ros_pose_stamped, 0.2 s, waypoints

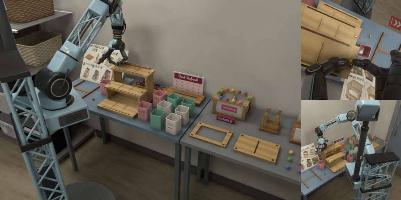R 567 405 236, -23 -16 -96, -72 69 6, 12, tips 0 -20 156, 30 115 164, 0 15 159, -30 118 163. Base. Camera -137 -1249 1020, 43 74 -52, 85 -52 -3
pose: {position: {x: 0.5670, y: 0.4049, z: 0.2364}, orientation: {x: 0.392, y: -0.909, z: 0.026, w: 0.140}}
gripper: {position: 0.0116}
thumb: {thumb_x: 0.0000, thumb_y: -0.0197, thumb_z: 0.1564}
index: {index_x: 0.0303, index_y: 0.1152, index_z: 0.1641}
middle: {middle_x: 0.0000, middle_y: 0.0152, middle_z: 0.1588}
ring: {ring_x: -0.0303, ring_y: 0.1177, ring_z: 0.1629}
base: {forward: 0.0000, left: 0.0000, turn_left: 0.000}

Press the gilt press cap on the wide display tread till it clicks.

pose: {position: {x: 0.5671, y: 0.4052, z: 0.2382}, orientation: {x: 0.392, y: -0.908, z: 0.025, w: 0.141}}
gripper: {position: 0.0000}
thumb: {thumb_x: 0.0000, thumb_y: -0.0182, thumb_z: 0.1566}
index: {index_x: 0.0303, index_y: 0.1103, index_z: 0.1681}
middle: {middle_x: 0.0000, middle_y: 0.0106, middle_z: 0.1573}
ring: {ring_x: -0.0303, ring_y: 0.1131, ring_z: 0.1661}
